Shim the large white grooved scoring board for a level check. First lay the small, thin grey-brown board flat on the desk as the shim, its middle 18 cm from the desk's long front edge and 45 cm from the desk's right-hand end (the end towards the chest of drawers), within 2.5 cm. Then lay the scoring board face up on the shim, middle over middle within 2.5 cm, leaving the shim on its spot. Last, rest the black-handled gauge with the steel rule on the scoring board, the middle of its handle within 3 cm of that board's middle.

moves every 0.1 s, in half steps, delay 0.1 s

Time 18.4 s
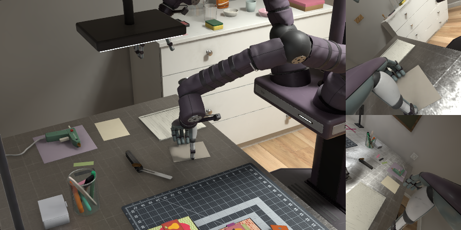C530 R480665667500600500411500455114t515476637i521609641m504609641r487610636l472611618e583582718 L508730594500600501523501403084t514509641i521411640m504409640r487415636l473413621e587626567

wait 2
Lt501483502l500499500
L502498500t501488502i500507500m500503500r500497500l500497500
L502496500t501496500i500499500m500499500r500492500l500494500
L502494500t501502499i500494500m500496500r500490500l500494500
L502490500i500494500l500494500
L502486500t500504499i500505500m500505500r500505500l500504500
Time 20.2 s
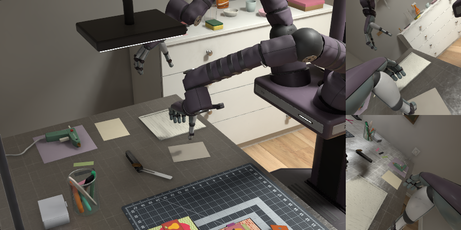C530 R478688671498600500410499457114t515476637i521609641m504609641r487610636l472611618e575584714 L505715607488596527531530410072t515502640i521415640m504415640r487414636l473411621e594624560

R503552506e482500446 L499494527517494507500t500499500i500499500m500499500
R503540506e487498427 L500496522515494505500m500498500
R501534506498500502500e489498417 L500496520513496504500i500496500m500498500
R501530506e489500417 L500496520513496504500t500502500
R499534508e484506420 L500496520513496506500
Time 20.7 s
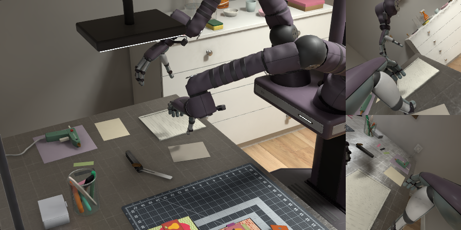C530 R478698672498600499410498457114t515476637i521609641m504609641r487610636l472611618e572584702 L504714613484591537533540415072t515501640i521415641m504414640r487414636l473411621e595627556

R498560511500502502500e468520396 L498494533522492508500
R496590513500502502500 L496494549531488513500
R496608513501502504500 L495496554537486514500
R498608511501502504500 L495502552537486514500
R501592506 L495514541528490509500
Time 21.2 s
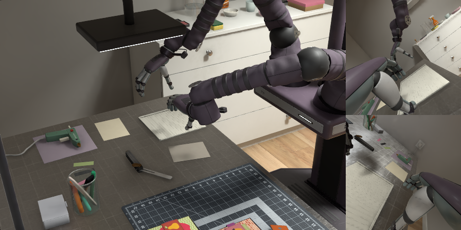C530 R477714674497600498410496457114t515476637i521609641m504609641r487610636l472611618e563591680 L503713622474581552535558427072t515501640i521415641m504414640r487414636l473411621e597637549

R503570504 L495524531
R502544500 L498524521507498503500
R502522500
hold
hold
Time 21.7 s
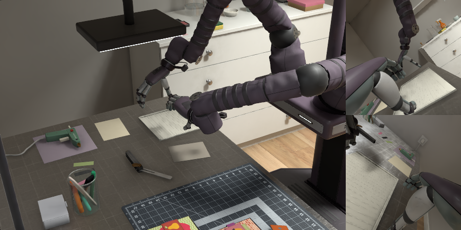C530 R477724674496600499409496458114t515476637i521609641m504609641r487610636l472611618e557598672 L501717627471577557535564432072t515501640i521415641m504414640r487414636l473411621e596644547

hold
hold
hold
R502496500
R504496499
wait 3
R502512500 L500512502
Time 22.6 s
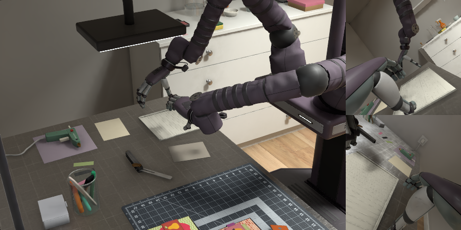C530 R477724674496600499409496458114t515476637i521609641m504609641r487610636l472611618e557598672 L502717627471577557535564432072t515501640i521415641m504414640r487414636l473411621e596644547

R504526499e485524474 L501524504
R504534497e480532469 L499534504
R504532497e483530471 L499532504
R504526497 L501526504
R504520497 L501520504
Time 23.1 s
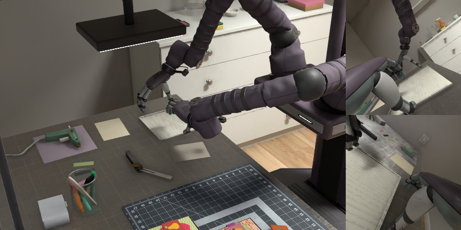C530 R477729673496600499409496458114t515476637i521609641m504609641r487610636l472611618e555602667 L501722627471577557535564432072t515501640i521415641m504414640r487414636l473411621e594649547

R507514493 L499514508
R508506488 L496506511
R510502486 L495502515
R509500484 L495500517
R509500484 L493500517
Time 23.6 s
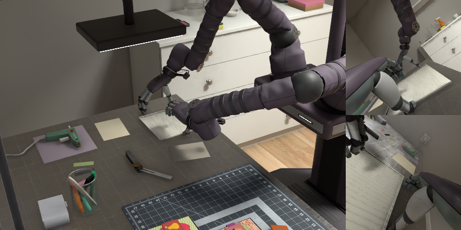C530 R479731671496600499409496458114t514475637i521609641m504609641r487610636l472611618e555604665 L500724629471577557535564432071t515501640i521415641m504414640r487414636l473411621e593650549

R510498486 L493500516
R508498486t502501500 L494502513t500501499
R508498486t504500500 L496502513
R506494489t506500500i502500500 L496498513
R506490491t507500501i503500500 L498492511t499498500
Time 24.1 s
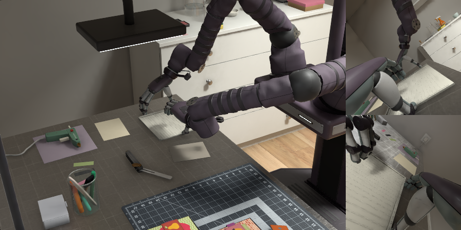C530 R480731670496600499409496458114t510476637i518610640m504609641r487610636l472611618e556603663 L499724631471578556536563431075t516504639i521415641m504414640r487414636l473411621e592649550

R505482491t509500501i504500500 L500486510t498496501
R505478491i505499500 L499480508
R505472491t510500500 L499474508t498494500
R505472493t509500500 L499470508t499492500
R505476493t508500500i504500501 L502474510t500490500
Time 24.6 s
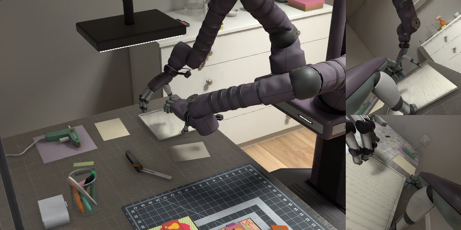C530 R480727670496600499409496459114t514476637i520609640m504609641r487610636l472611618e558600665 L499721631471578556536563431078t514507640i521415641m504414640r487414636l473411621e592647550

Rt508500500 Lt500489500
Rt508500500i505499501
Rt509500500 Lt501488499
Lt501487499
Rt509501500 Lt501487499
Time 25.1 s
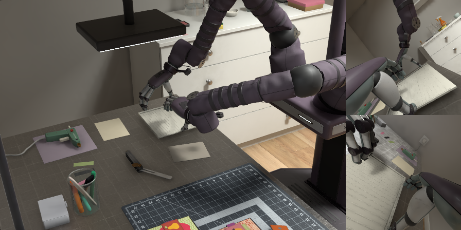C530 R480726670496600499409496459114t515476637i521609641m504609641r487610636l472611618e559599667 L499719630471578555536563431074t514504639i521415641m504414640r487414636l473411621e593646550

R504498487t508501501 Lt501488499
Rt507502501 Lt501488499
Rt507502501i505499500 L500494512
R510498474t507502501 L504494499
R514496455e515504469 L509494482
R522496431498498500500e526504453 L517494456
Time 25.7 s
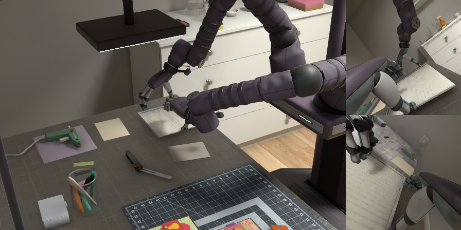C530 R480726670496600499409496459114t513477638i521610640m504609641r487610636l472611618e559599665 L499719630471578555536563431073t515502640i521415641m504414640r487414636l473411621e594645549

R527496412t507501500e536506439 L523494437
R534498393 L528494418
R538498382 L530494405
R541498373t505502501 L533494397e537500469
R540498371t503502501i505497501 L532494395504504501500
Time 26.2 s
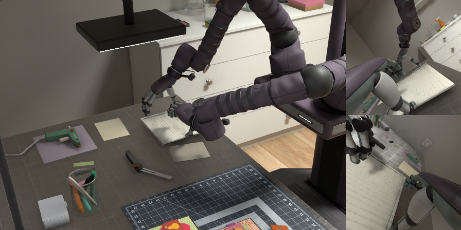C530 R485726653496600499409496459114t512478638i521611640m504609641r487610636l472611618e568601653 L504719613471578555536563431073t515502639i521415641m504414640r487414636l473411621e602644543

R540498371498498500500 L534494394
R540498371t507501500 L532494395
R541496375498498500500i505496501e564522436 L533496397
R540498381i505495501 L530494405
R535498396t507501501 L527496420
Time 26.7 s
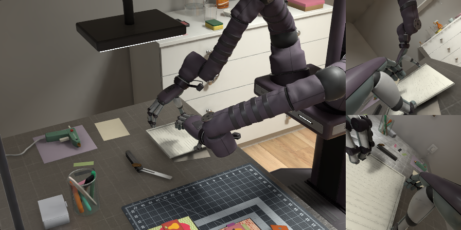C530 R492726630496600499408496460114t510479637i521611640m504609641r487610636l472611618e580604640 L511719590471578556536563431072t516501639i521415641m504414640r487414636l473411621e610643537

R529502412t507501501i505495501 L519498436
R521508435498498500500t508501501 L513506461t498491500
R515516457 L505514481
R510520474 L502518500
R507518484t508501500i504495501 L499518508
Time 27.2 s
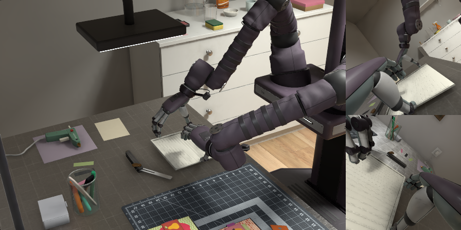C530 R495728617496600499408496461114t511479638i522610640m504609641r487610636l472611618e585608634 L515721578471578556536563431073t515503640i521415641m504414640r487414636l473411621e612646535

R506512489 L498510513t499489499
Rt507500500
Lt500489499
Rt507501501
L497498515
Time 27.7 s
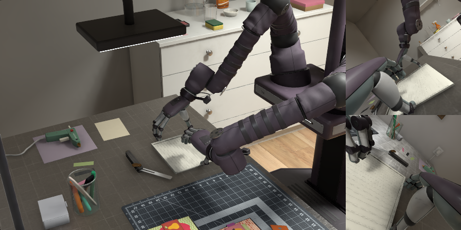C530 R496730617496600499408496461114t512479638i521610641m504609641r487610636l472611618e584610633 L515723577471578555536562430071t515501639i521415641m504414640r487414636l473411621e612647535

Rt507502501
Ri504495502 Lt500491500
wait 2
R503498491 L500498510
R500498498 L501498506
R498498502 L504498501
R495496507i503495501 L506498497
R494494511 L507498493t500493500
R493494516i501497500 L508494488
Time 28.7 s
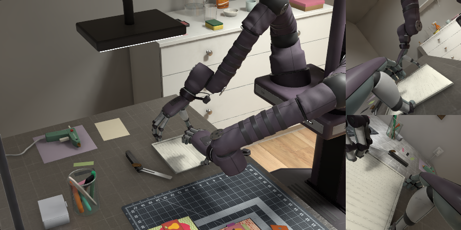C530 R495730618496600499409496460113t516480638i523607642m504609641r487610636l472611618e583610634 L516723576471578556535563431069t515498639i521415641m504414640r487414636l473411621e612647535

R493488519i500499500 L510488486t500496500
R493482519t499508503i498496499m500494500r500494500l501496502 L511482484t500504500
R495464515t497519502i497491499m500488500r500488500l501490503 L514468477t500507500
R493446505t497516501i498490499m500488500r500488500l500490502 L519454470t500507500
R483432483500498500500t498508499i499489500m500488500r500488500l500488500 L535436457
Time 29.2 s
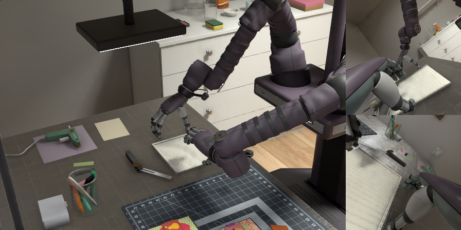C530 R493727621496600498409496459089t516495641i522598641m504600641r488601636l473603621e582605638 L518720573471577557535564432070t515499639i521415641m504414640r487414636l473411621e615645534

R466428457t499505499i500488500m500488500r500488500l500490499 L552422446
R443446427500494500500t500513499i500488500m500488500r500488500l500489500 L570414437
R425470406500494500500i500488500m500488500r500488500l500488500 L584412435
R414490393500492500500t500508500i500488500m500488500r500488500l500488500 L588416436
R411498388500492500500i500495500m500490500r500494500l500490500 L585424442
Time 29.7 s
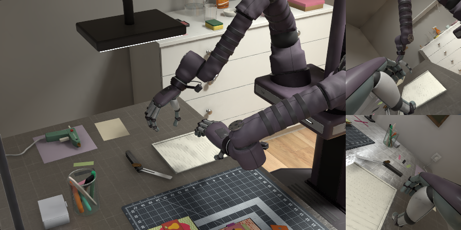C530 R484717609497600499410496457054t515510639i521578641m504580641r488581636l473583621e575604643 L529705561471577557535564431072t515501639i521415641m504414640r487414636l473411621e628633532

R411500386500492500500i500496500m500495500r500495500l500495500 L571436453
R411500388498492500500t500496500m500498500r500497500 L555452466
R414500391498492500500t500498500m500499500r500497500l500499500e406584508 L533470480
R420502402t500497500e412590507 L519484491
R436508424498496500500t501510499i499494498m500496499
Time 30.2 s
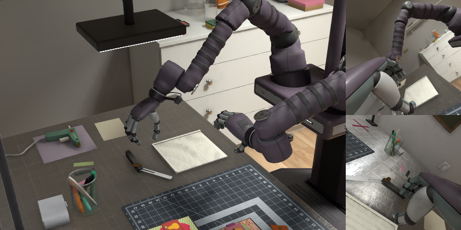C530 R467717586497600499413497452048t515509640i521572641m504573641r488573636l473576621e556618644 L541694552471577557535564432072t515501639i521415641m504414640r487414636l473411621e637626533

R456516449t500503500i499500500m500499500
R477516474t500507499i500497499m500498499
Rt499497501i501503501m500502501
Rt500497500
hold
